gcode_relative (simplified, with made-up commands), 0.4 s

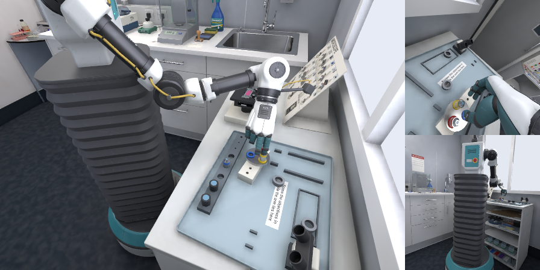R 473 -358 929, 2 8 -100, -48 -87 -8, 32, tips 14 24 124, 24 70 125, 6 70 125, -10 40 65, -22 39 57. Base. Camera 224 -801 1382, 11 76 -65, 99 -16 -3

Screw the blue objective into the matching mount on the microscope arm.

G91 G1 X-23.0 Y-0.7 Z-17.0 A5.3 B-4.1 C21.2 S31.5
M100 (little) 0.8 -0.9 1.0
